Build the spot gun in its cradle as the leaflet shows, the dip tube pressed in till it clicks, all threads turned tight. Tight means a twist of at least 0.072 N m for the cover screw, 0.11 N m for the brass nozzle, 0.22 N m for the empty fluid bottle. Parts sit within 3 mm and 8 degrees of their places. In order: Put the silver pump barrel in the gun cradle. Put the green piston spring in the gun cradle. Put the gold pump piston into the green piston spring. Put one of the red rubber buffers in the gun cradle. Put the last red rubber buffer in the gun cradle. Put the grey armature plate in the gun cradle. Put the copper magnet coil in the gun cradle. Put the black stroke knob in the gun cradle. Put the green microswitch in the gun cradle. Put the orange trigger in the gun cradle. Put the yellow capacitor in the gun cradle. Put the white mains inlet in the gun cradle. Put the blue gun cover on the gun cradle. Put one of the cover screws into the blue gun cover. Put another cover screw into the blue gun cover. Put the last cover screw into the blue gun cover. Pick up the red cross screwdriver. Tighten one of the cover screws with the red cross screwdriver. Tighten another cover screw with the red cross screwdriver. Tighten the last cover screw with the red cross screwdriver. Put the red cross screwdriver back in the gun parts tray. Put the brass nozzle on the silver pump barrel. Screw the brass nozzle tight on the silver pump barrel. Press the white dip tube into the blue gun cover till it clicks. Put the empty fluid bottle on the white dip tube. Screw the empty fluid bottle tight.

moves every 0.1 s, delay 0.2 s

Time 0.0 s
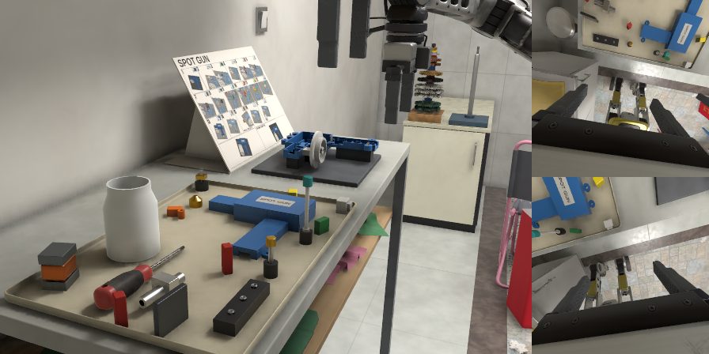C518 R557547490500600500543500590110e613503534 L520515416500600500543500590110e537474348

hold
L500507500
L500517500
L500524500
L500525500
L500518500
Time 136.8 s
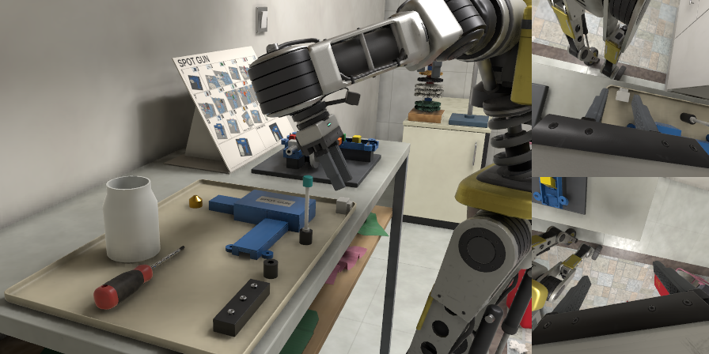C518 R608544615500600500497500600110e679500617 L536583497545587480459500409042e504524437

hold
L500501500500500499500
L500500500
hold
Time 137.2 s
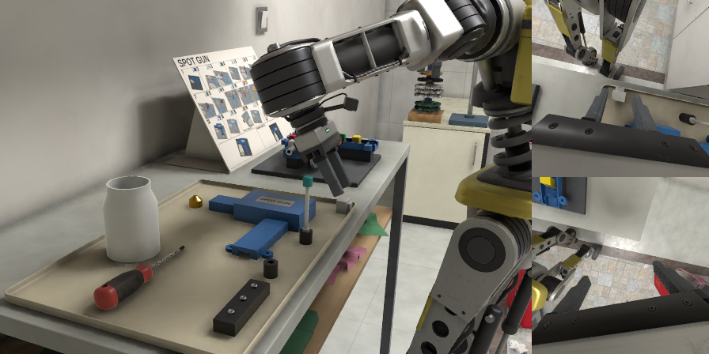C518 R608544615500600500497500600110e679500617 L536584496545587480459500409042e504524436

hold
L501506500500499501500
L502513500500498501500
L502513500500498500500
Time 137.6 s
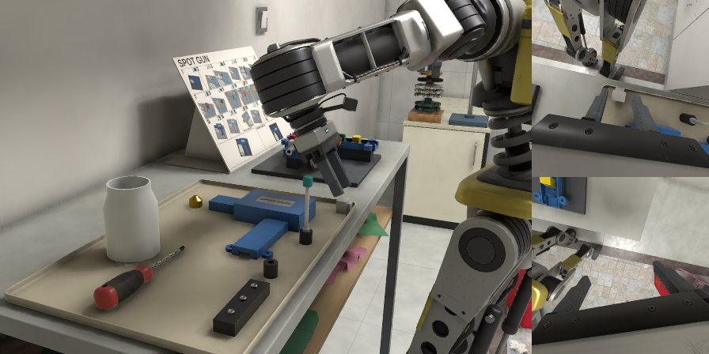C518 R608544615500600500497500600110e679500617 L536584496546587480459500409042e505524436

L501509500
L500506500
L500503500
hold
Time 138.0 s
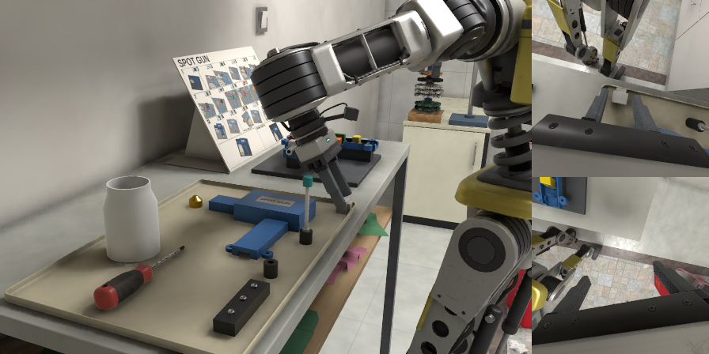C518 R608544615500600500497500600110e679500617 L536589496546587481462500408042e505525436

hold
L500500500500500500479
hold
hold
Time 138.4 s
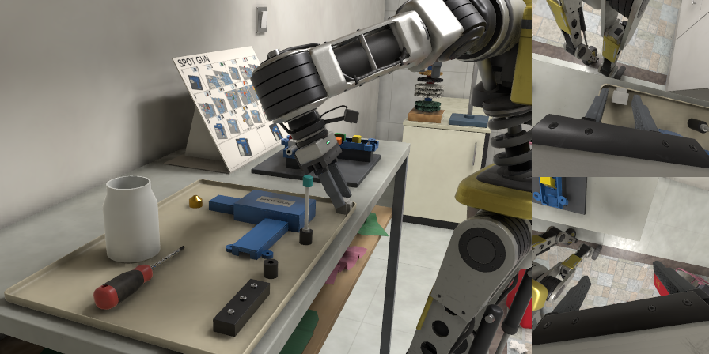C518 R608544615500600500497500600110e679500617 L536590496546587481462500408042e505526436

hold
hold
L500500500500500500495
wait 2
L500489501
L501478504e497492501
L506472518e491498516
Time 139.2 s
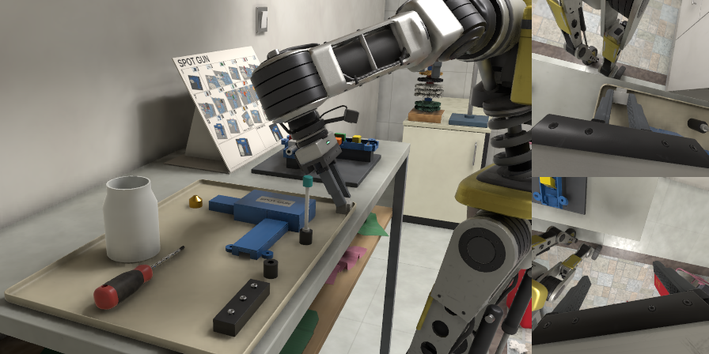C518 R608544615500600500497500600110e679500617 L536589496546587481462500408025e505526436

L512471534
L517475547
L519481554
L520485557
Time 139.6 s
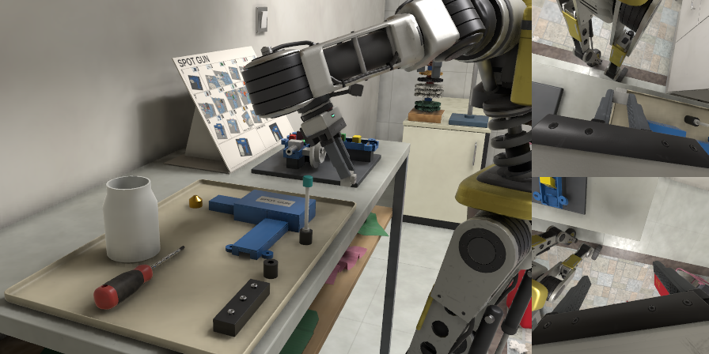C518 R608544615500600500497500600110e679501617 L540577506545587481461500408025e501526443

L520487557
L521489557500501500500
L521491558e508501564
L521494559e513497561
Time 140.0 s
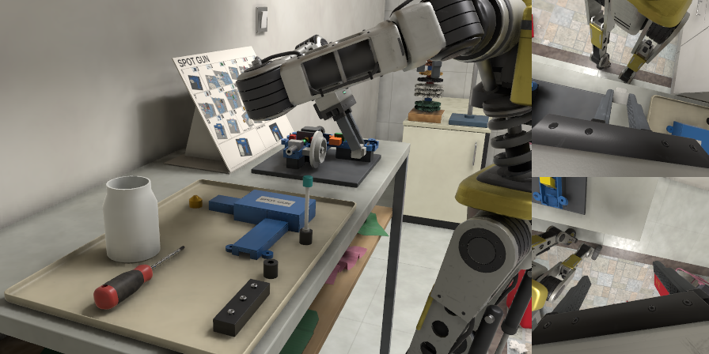C518 R608544615500600500497500600110e679500617 L549571531546587480461499408025e498532471

L520496558
L520499558501500500500
L519502556
L516507547
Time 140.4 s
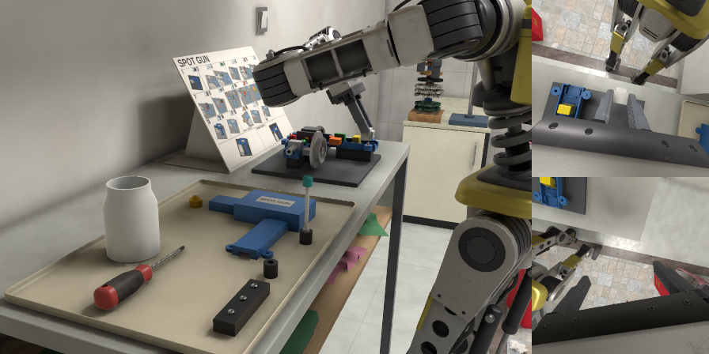C518 R608544615500600500497500600110e679500617 L559568557545587479460499408025e504532499

L512510535
L506511522
L503510511
L501508504
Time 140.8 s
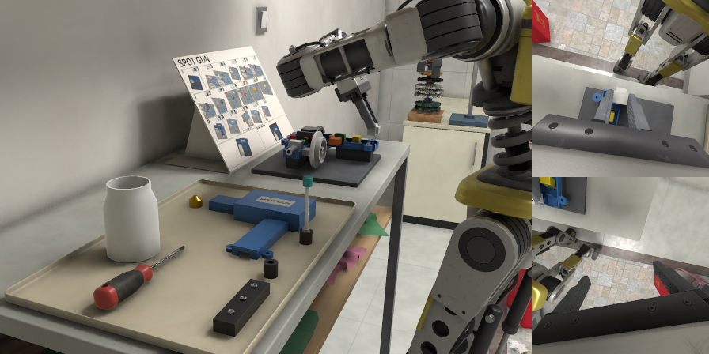C518 R608544616500600500497500600110e679500617 L566571575545587479460499408025e516531518

L500505502
hold
L500501500500501499500
L500501500
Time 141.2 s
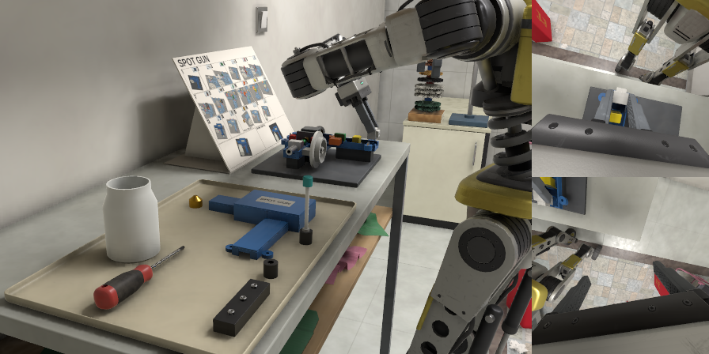C518 R608544615500600500497500600110e679500617 L566573577545587480460500408025e518532520

L500500500500500500500
hold
L500500500
hold
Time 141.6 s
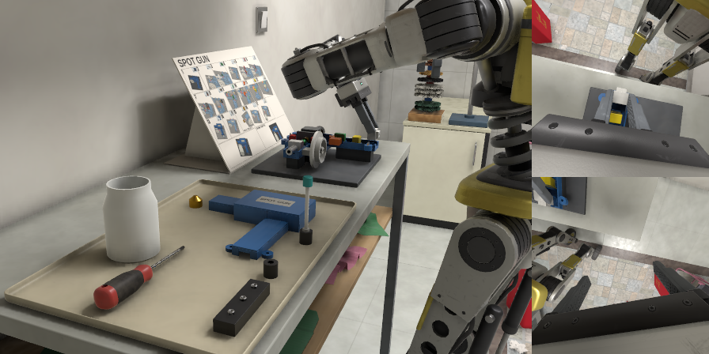C518 R608544616500600500497500600110e679500617 L566574577546587480460500408025e519532520

hold
L500502499
L499504499500499499500
L499507499
L499509500
L500509500
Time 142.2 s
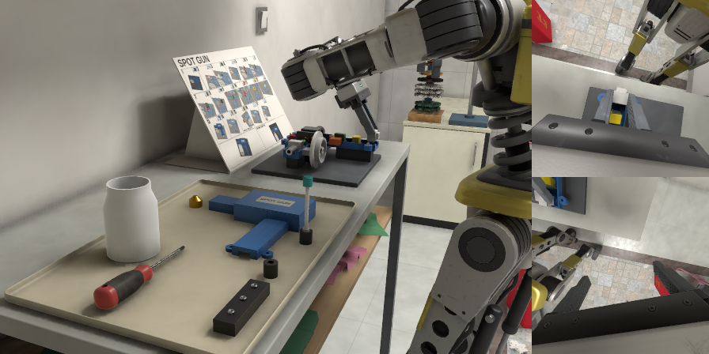C518 R608544615500600500497500600110e679500617 L566575577546586480461500408025e518533519

L500508500
L500506500
L500504500500500500510
L500502500500500500508
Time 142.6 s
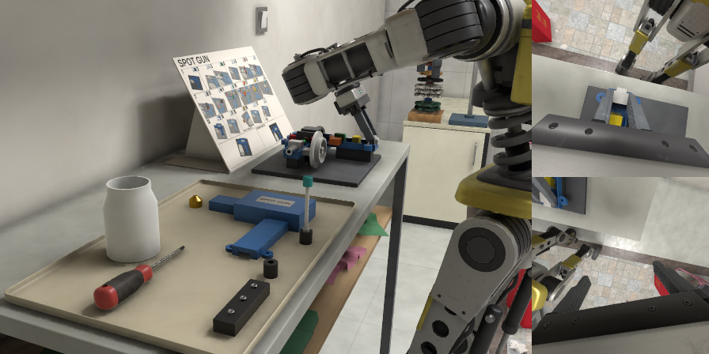C518 R608544615500600500497500600110e679500617 L566579577547586480461500408025e519534519

hold
hold
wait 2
L500490500
L500481500e495488502
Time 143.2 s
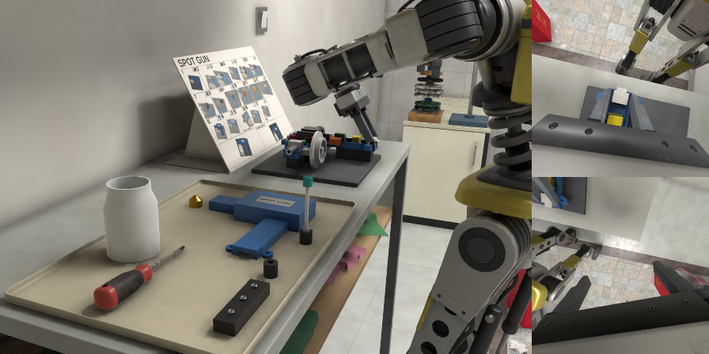C518 R608544615500600500497500600110e679500617 L566579577547586480461500408033e519535519

L497482496501501501500e492489498
L493487490501501502540
L483491478501500503540
L474495466502500505540
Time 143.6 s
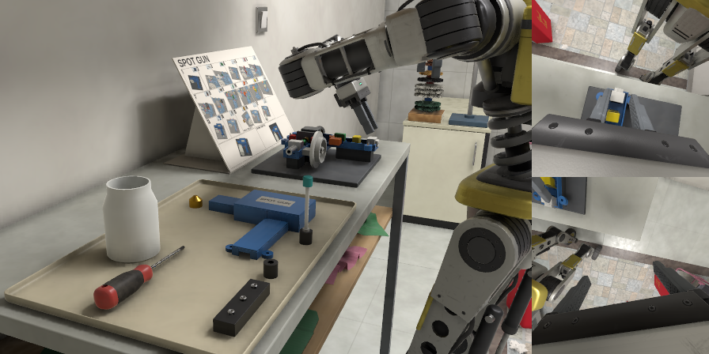C518 R608544616500600500497500600110e679500617 L565573576545587481460500408033e517532519

L468498457503500507540
L465499453503501507535
L464501451503501507500
L464502451503501507500e480492445
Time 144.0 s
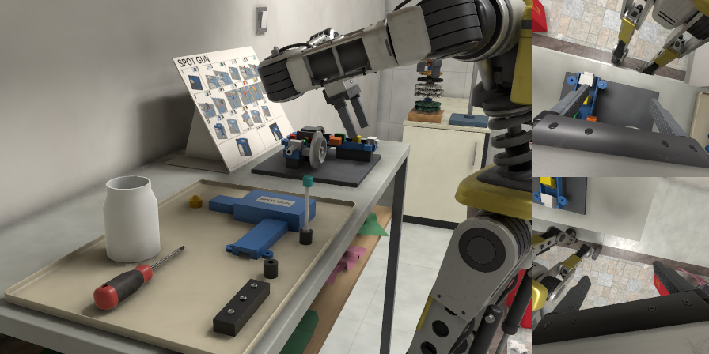C518 R608544615500600500497500600110e679500617 L553571560538591484460501408110e507531505

L464503451503501508500e484489443
L463504452503501508500
L463505452502501507500
L464505452502501507500
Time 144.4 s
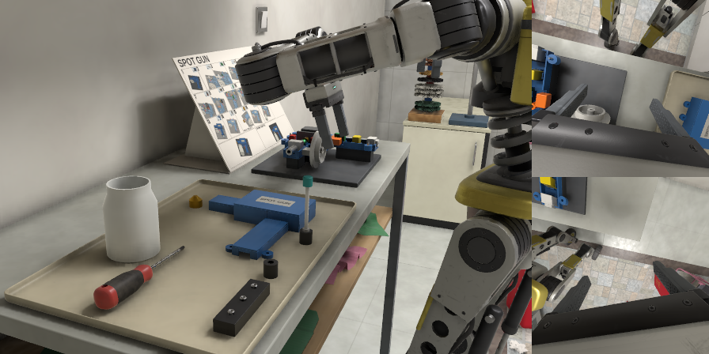C518 R608544615500600500497500600110e679500617 L537572539527596489459501409110e497528480

L464506451503501508500
L464506452503501508500
L464507452503500508500
L464509452503500508500
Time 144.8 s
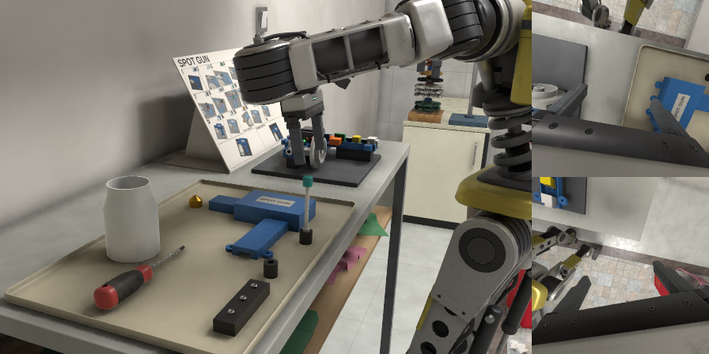C518 R608544616500600500497500600110e679500617 L520574517515599494458501409110e498523453

L465512453502501507500
L468513458502501506500
L477513470501500505500
L487512482501500503500
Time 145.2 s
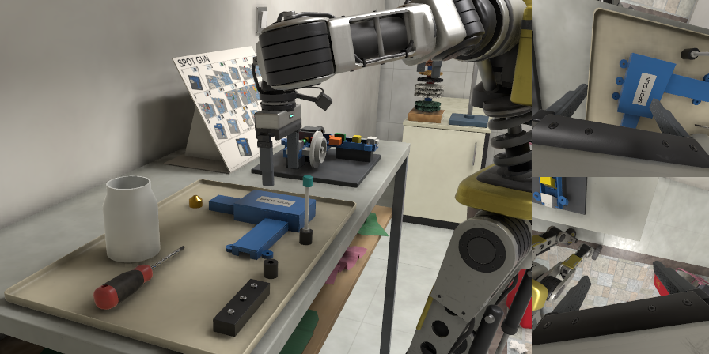C518 R608544615500600500497500600110e679500617 L504579497504600499457501410110e507514429

L493509491501500502500
L496505496
L498502499
L500501500
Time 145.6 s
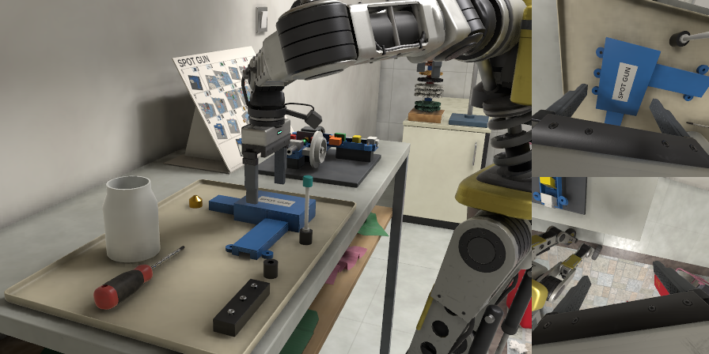C518 R608544615500600500497500600110e679500617 L499583490500600500456500410110e512509421

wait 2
L500500500
hold
L500501500
L500509500
L500517500
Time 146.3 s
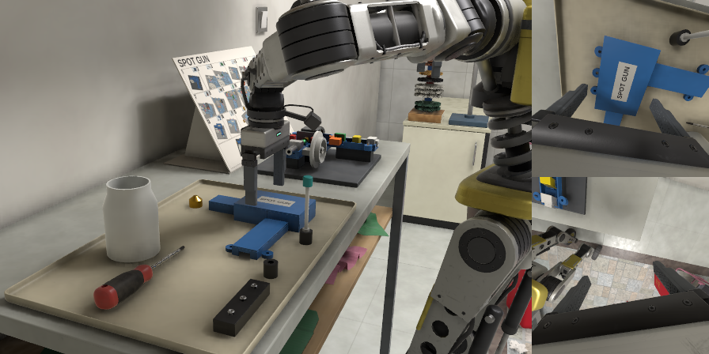C518 R608544615500600500497500600110e679500617 L498584489500600500456500410110e512509421

L500519500
L500516500
L500510500
L500504500
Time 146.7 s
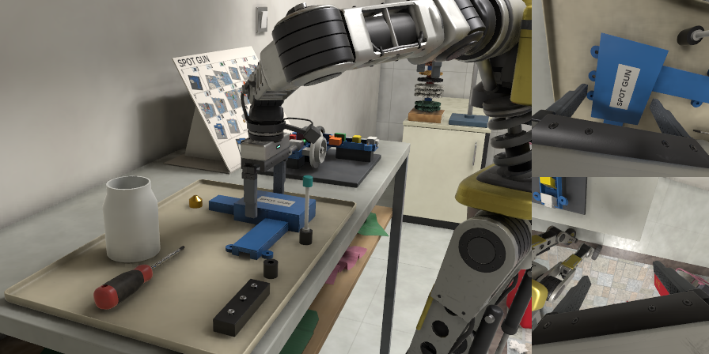C518 R608544615500600500497500600110e679500617 L498591489500600500456500410110e511511422

hold
hold
L500500500500500500470
hold
hold
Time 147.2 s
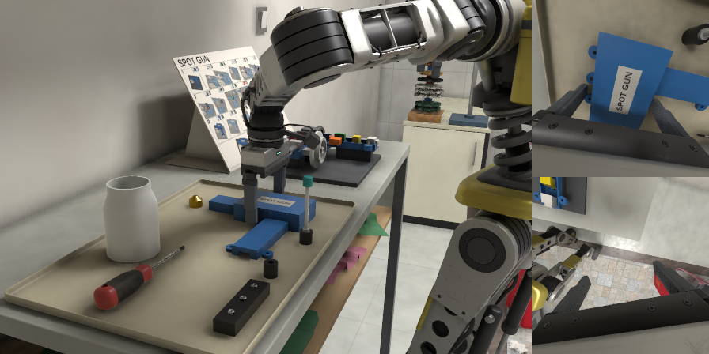C518 R608544615500600500497500600110e679500617 L498592489500600500457500410110e511512423

hold
hold
L500500500500500500493
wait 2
L500489500
L500477500
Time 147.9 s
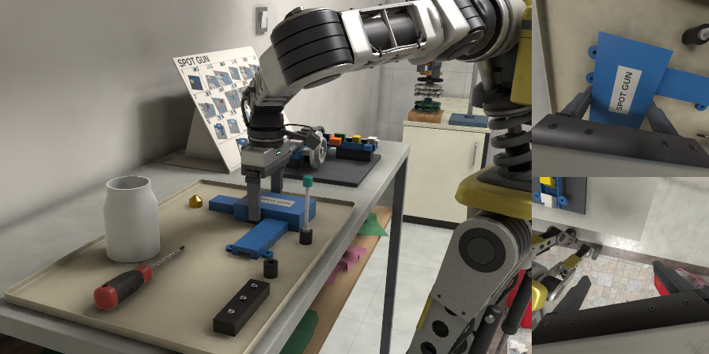C518 R608544615500600500497500600110e679500617 L498592489500600500457500410086e511512423

L500469500
L501464502499499500500
L501456506499496500500
L503450513500494500500
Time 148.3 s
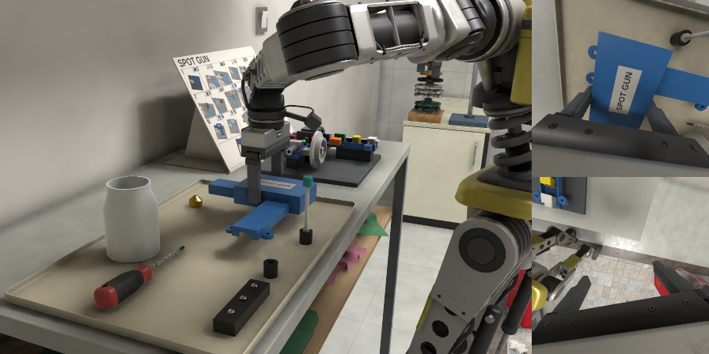C518 R608544615500600500497500600110e679500617 L498582489500600500457500410086e512509421

L507450525500488500500
L511455536500482500500e475509532
L513466547500477500500e469511547
L514476555500474500500e468511559
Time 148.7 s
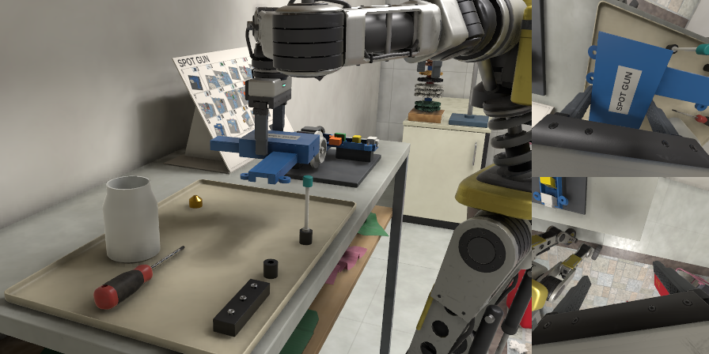C518 R608544615500600500497500600110e679500617 L501561498500600500471500404086e510509424

L516487559500472499500e473511567
L517495560500470500500e480507568
L517502560501470500500e487497563
L517505560501470500500e494497563
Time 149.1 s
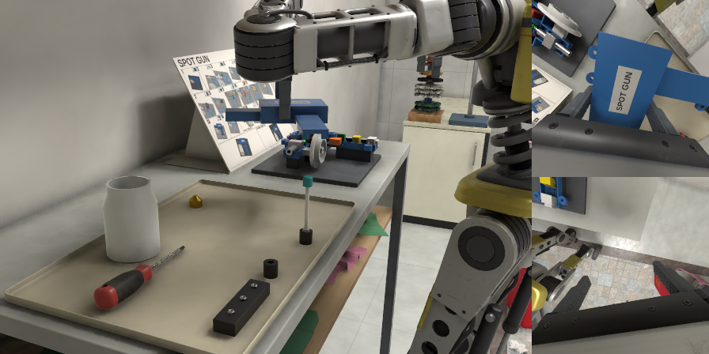C518 R608544615500600500497500600110e679500617 L507552518500600500505500400086e497514449

L517509560501470500500e500503561
L517513560501471500500
L516516559501471500500
L516519558501471500500
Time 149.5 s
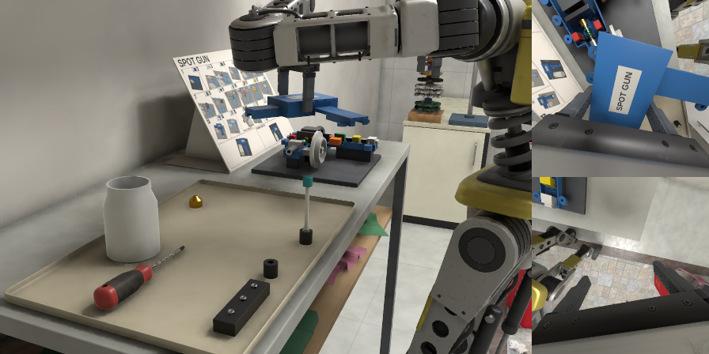C518 R608544616500600500497500600110e679500617 L516554548500600499553499415086e494514478

L515522556501472500500
L514523551501475500500
L510520537501482500500
L506515522501489500500
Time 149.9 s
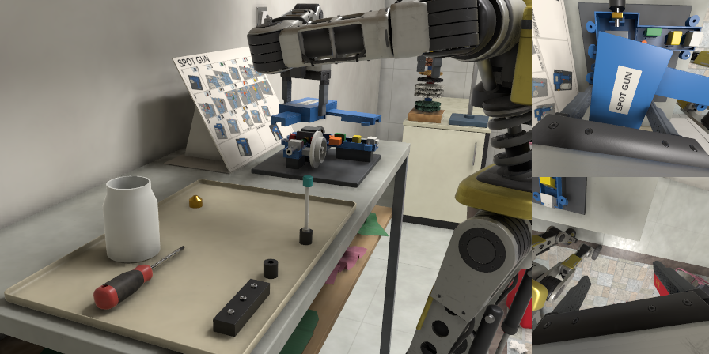C518 R608544616500600500497500600110e679500617 L523563573500600499584500445086e502518502

L502510511501494500500
L500506506500497500500
L500503503500498500500
L500502501
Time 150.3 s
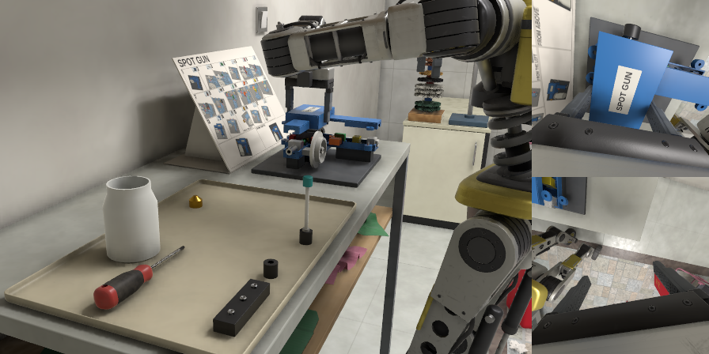C518 R608544615500600500497500600110e679500617 L526568582500600500591500459086e508520512

hold
L500500500
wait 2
L500500501500501499500
L500502502
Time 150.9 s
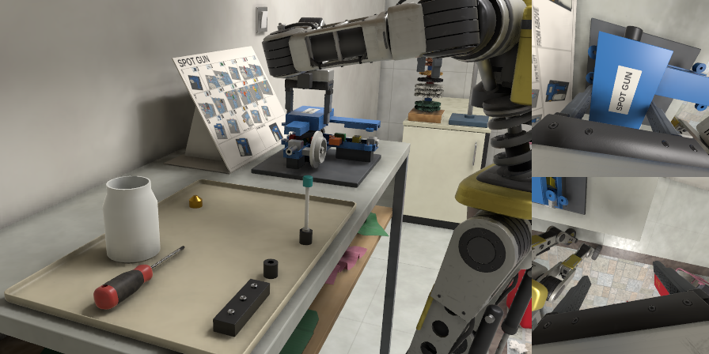C518 R608544616500600500497500600110e679500617 L526569583500600500592500460086e508521513

L500505502
L500507501
L500508500
L500510500501500499500
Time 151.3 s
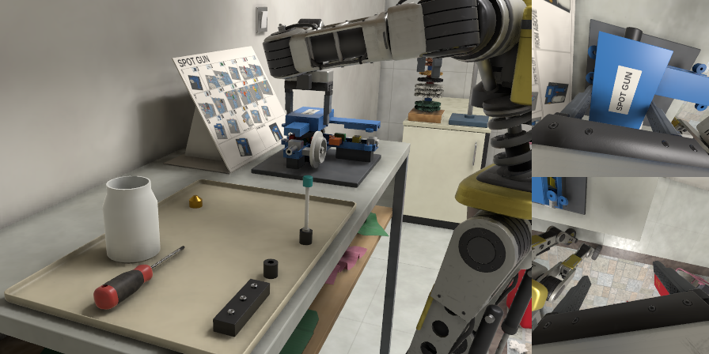C518 R608544616500600500497500600110e679500617 L526570583500600500591499459086e509521513

L500511500
L500511500500500500500
L500509500
L500507500
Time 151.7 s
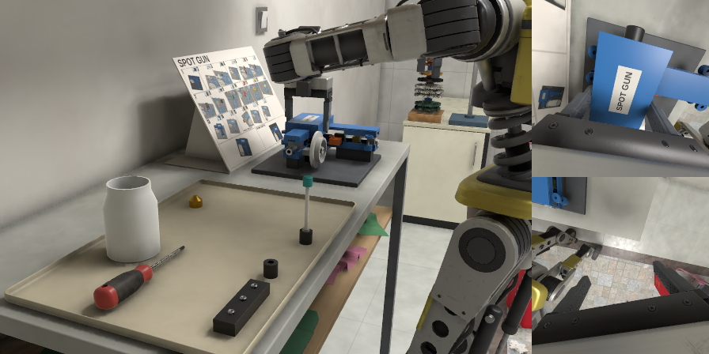C518 R608544615500600500497500600110e679500617 L526575583501600500591499459086e509524513

L500505500
L500503500500500500510
L501501500500500500507
hold
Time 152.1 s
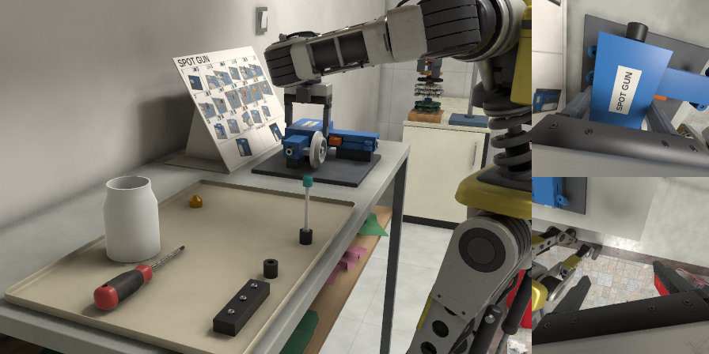C518 R608544615500600500497500600110e679500617 L525578583501600500591499459086e510525513

hold
hold
hold
L499488500e497491499
L499477499
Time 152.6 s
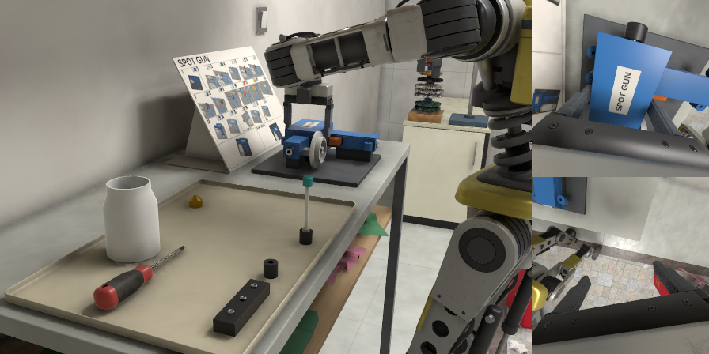C518 R608544615500600500497500600110e679500617 L526579583501600500591499459093e510526513

L500475498500499500500
L499480494500496500460
L496487480500488500460
L493493464500479500460
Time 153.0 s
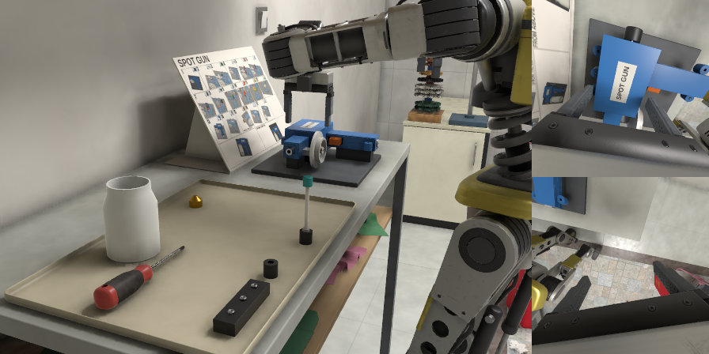C518 R608544615500600500497500600110e679500617 L526570583501600500592499461093e508521513

L491497452499472500472
L490499446499468499500
L490501443499467499500e484505446
L490501442499467500500e487501442
